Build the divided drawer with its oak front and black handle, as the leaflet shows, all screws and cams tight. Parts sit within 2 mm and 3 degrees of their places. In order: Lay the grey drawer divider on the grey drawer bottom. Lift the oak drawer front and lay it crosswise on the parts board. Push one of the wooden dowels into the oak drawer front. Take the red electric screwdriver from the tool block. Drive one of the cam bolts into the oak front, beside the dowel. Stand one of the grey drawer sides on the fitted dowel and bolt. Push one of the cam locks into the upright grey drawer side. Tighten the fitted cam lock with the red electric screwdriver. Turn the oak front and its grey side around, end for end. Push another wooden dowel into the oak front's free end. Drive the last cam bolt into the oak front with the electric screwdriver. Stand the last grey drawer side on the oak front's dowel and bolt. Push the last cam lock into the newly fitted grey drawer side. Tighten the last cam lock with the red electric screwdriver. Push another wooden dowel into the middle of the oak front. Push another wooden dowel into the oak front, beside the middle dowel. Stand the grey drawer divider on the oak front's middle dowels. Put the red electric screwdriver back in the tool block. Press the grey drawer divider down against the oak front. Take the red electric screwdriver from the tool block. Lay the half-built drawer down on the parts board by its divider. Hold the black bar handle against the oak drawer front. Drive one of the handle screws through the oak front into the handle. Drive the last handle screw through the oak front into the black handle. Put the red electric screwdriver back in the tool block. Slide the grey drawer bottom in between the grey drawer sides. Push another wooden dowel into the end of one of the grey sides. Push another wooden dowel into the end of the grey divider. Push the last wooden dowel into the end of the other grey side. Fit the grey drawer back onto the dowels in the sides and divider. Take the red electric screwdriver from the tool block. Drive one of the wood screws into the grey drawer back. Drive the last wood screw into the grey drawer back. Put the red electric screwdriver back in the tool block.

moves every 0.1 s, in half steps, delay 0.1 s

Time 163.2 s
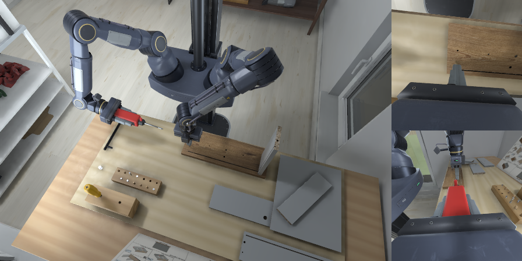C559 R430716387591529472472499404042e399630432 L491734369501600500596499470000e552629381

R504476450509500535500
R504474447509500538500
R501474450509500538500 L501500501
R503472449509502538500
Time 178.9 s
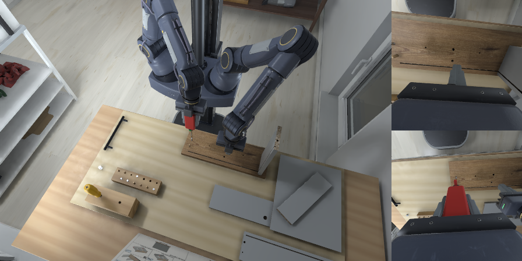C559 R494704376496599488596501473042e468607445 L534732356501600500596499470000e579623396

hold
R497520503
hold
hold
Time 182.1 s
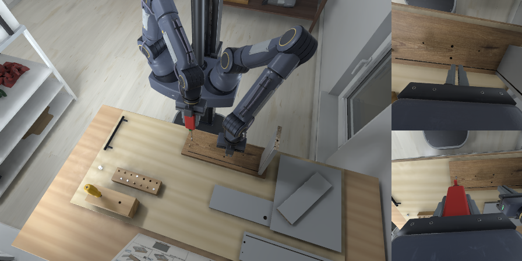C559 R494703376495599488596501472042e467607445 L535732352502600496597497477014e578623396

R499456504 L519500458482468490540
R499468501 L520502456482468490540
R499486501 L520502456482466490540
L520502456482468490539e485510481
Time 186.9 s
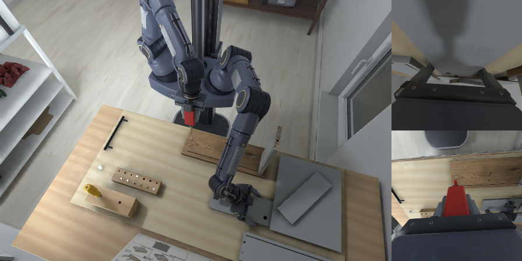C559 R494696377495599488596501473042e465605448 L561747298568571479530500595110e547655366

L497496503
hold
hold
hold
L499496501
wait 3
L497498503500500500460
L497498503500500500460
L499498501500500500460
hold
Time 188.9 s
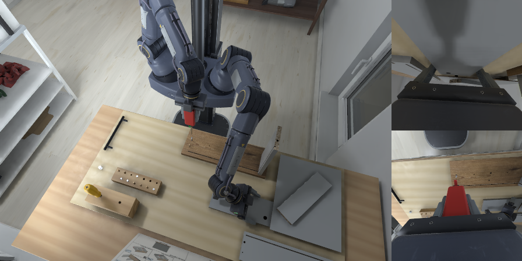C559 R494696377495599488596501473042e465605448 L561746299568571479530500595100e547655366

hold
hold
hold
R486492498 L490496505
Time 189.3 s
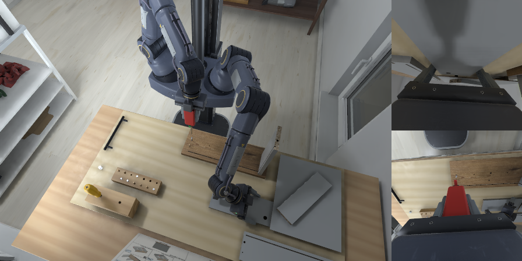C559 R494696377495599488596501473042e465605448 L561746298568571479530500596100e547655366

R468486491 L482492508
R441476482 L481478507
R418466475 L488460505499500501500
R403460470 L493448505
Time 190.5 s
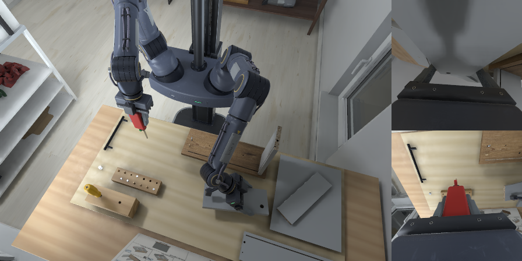C559 R446678361496599488596501473042e444604446 L553732305568571480507520598100e544643371

R410466471 L472484531476470506500
R432474480 L472484531475470507500
R457480488 L472484534475472507500
R480488496 L471482536475472507500e492484509
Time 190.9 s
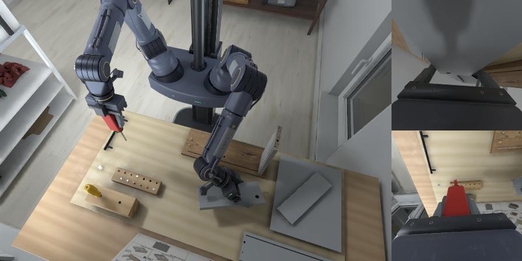C559 R428672356496599488596501473042e438607441 L547729311568571482486537592100e541639373

L468484536475472507500
L467484535475470507500
L467486535475470507500
L469486534475472507500
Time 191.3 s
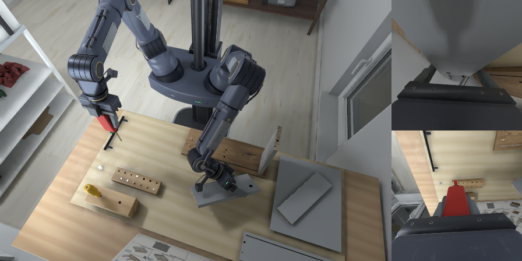C559 R425671355496599488596501473042e438607440 L541726318568571483466551579100e539635376

L469486534475472507500
L468484536475472507500
L468486536475472507500
L468486536475472507500
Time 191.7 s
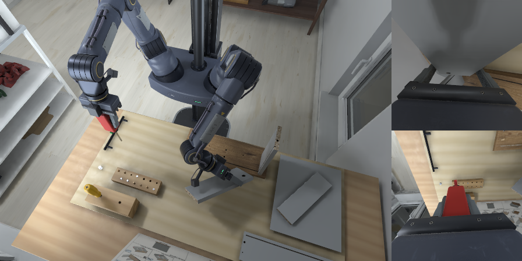C559 R425671355496599488596501473042e438607440 L535723325568572485448562559100e536631379

R500496503 L468486536473470506500
L467486535473472506500
L467488535473472506500
L465488536474472509500
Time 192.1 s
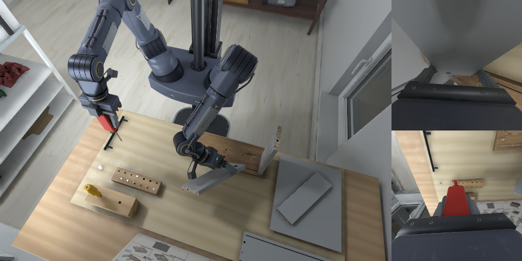C559 R425671355496599488596501473042e438607440 L528721332568572485435568535100e533628382

L467488535475472507500
L468490536473472506500
L468490536473472506500e484494512
Re508502497 L468488536473472506500e485492511
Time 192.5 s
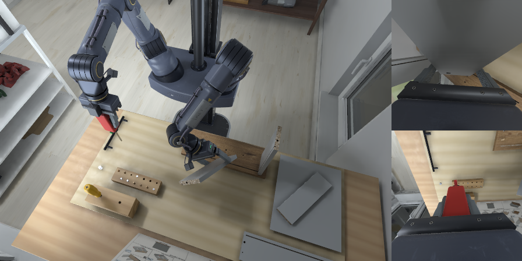C559 R425671355496599488596501473042e438607440 L522719339567573485427568509100e529625386

L467488535473472506500
L467490535473472506500
L468492536473474506500
L469492534473474506500
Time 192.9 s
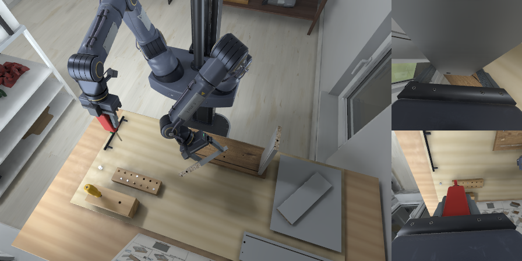C559 R425671355496599488596501473042e439607440 L515718346566573485425564481100e525623389

L469490534473472506500
L469490534473472506500
L469492534472474504500
L469492534471474506500
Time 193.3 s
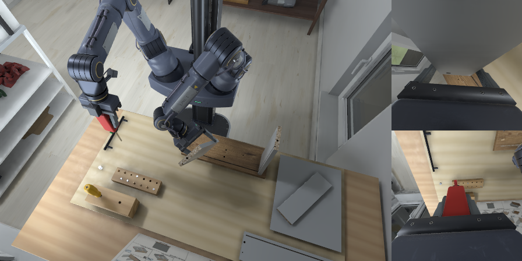C559 R425671355496599488596501473042e439607440 L509716353566573484429554455100e521621393

L469492534472474507500
L469490534473472506500
L472492534473472506500
L472492531472474504500
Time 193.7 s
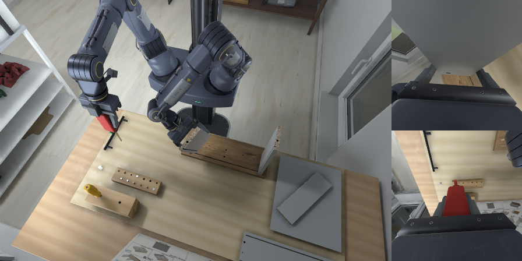C559 R425671355496599488596501473042e439607440 L502715360566573482438540433100e516619397

L475492531472474504500
L475492531472474504500
L478494528473474506500
L479494527473474506500e480502514
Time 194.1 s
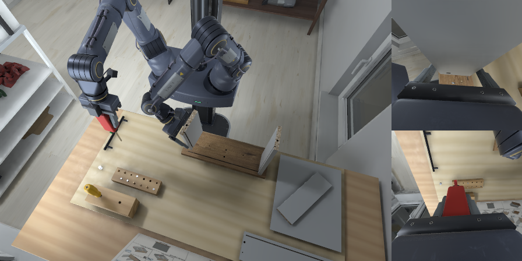C559 R425671355496599488596501473042e439607440 L497714367566572480451522416100e511618402

L480496525473474506500e481502512
L484504521478480504500
L490514515485486502500
L495528509
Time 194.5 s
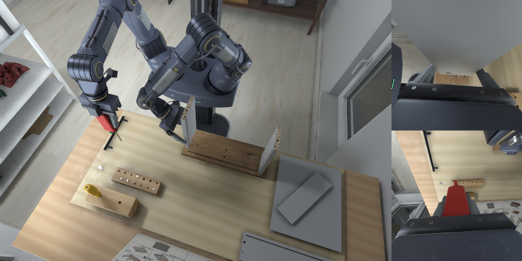C559 R425671355496599488596501473042e439607440 L493714372567571479466503406100e507618406

L499536504497498500500
L501526501
hold
hold
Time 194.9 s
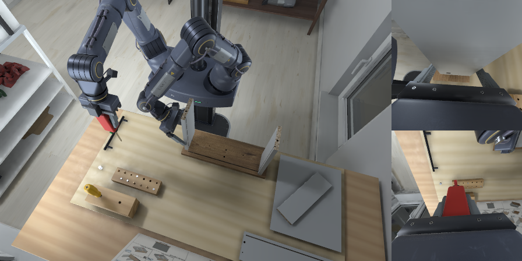C559 R425671355496599488596501473042e439607440 L492720373567571478469500405100e503621405

hold
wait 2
R504496501 L504498501
R506496502 L504500501
hold
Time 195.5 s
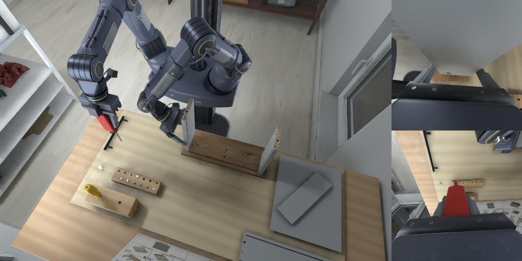C559 R425671355496599488596501473042e439607440 L492720372567571478469500405100e503621405

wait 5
L501498501
L501500501497500500500
hold
hold
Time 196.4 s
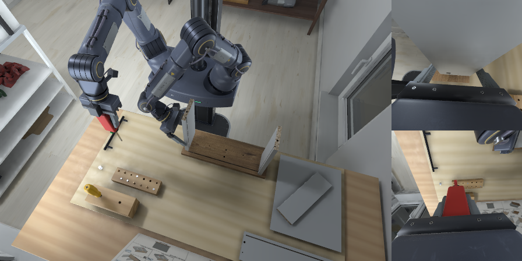C559 R426671355496599488596501473042e439607440 L492721372567571478469499405100e503621405

L501498501
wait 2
L501500501
L500502503
L500506503
L501510501
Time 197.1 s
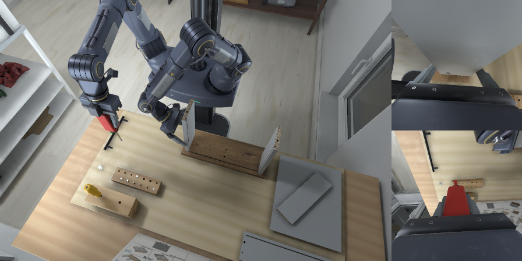C559 R426671355496599488596501473042e439607440 L492721372567571478469499405100e502622405

L501512501
L501514501
L501514501500500500500
L501514501
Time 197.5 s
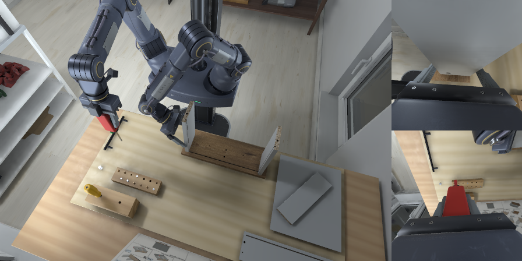C559 R426671355496599488596501473042e439607440 L492725372567571478469499405100e501623404

hold
hold
hold
hold
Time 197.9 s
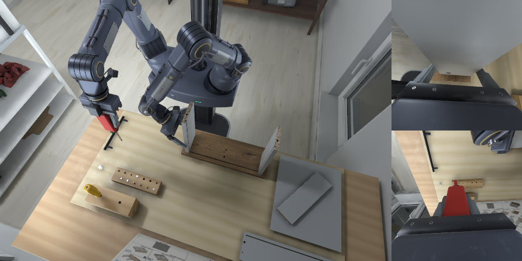C559 R426671355496599488596501473042e439607440 L492725372567571478469499405100e500624404

L501510501
L501516501
L501520501
L501522501
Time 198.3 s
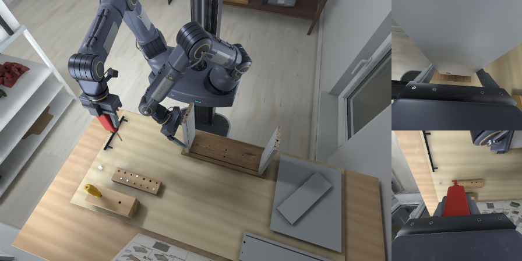C559 R426671355496599488596501473042e439607440 L492726372567571478469499405100e499625404

L501524501
L501528501501500501500
L501530501
L501532501
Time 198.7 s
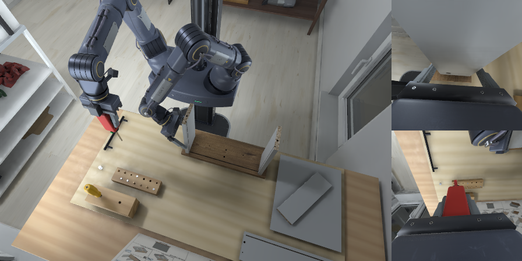C559 R426671355496599488596501473042e439607439 L492728372568570477469499405100e498626403

hold
L501528501
hold
hold
hold
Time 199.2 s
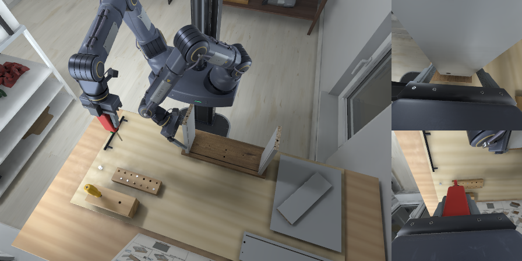C559 R426671355496599488596501473042e439607439 L492729372569569478470500405100e497627403

hold
hold
hold
hold
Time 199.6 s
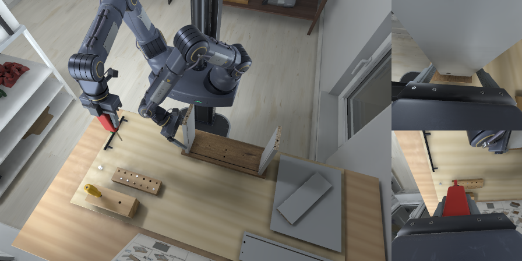C559 R426671355496599488596501473042e439607439 L492729372569569478470500405100e497627403

hold
hold
hold
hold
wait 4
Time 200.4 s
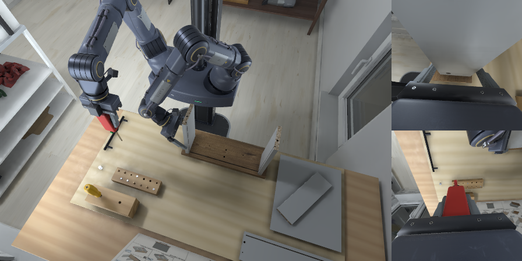C559 R426671355496599488596501473042e439607439 L492729372569569478469500405100e497627403

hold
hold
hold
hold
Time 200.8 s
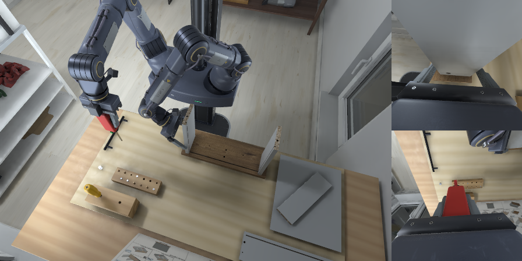C559 R426671355496599488596501473042e439607439 L492729372569569477469500405100e497627403

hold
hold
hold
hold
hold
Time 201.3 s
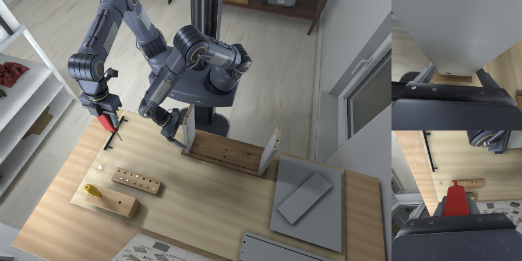C559 R426671355496599488596501473042e439607439 L492729372569569477469499405100e497627403

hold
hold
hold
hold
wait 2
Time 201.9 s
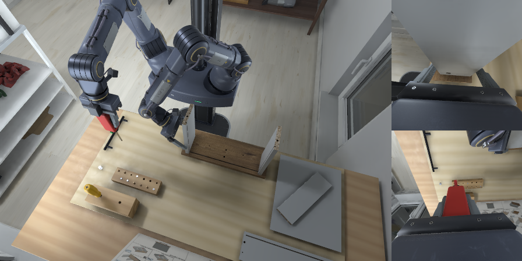C559 R426671355496599488596501473042e439607439 L492729372569569478470500405100e497627403

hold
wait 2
L501512501
L501506501
L501504501
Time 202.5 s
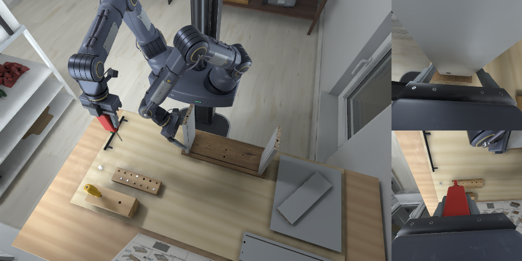C559 R426671355496599488596501473042e439607439 L492729372569569478470500405100e497627403

hold
hold
hold
hold
hold
